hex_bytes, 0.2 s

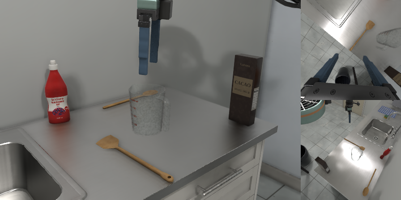R -3 147 633, -5 100 8, 25 -6 97, 80. Camera 464, 0 35 94, 100 0 0

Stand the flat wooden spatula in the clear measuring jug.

800800800800800800000
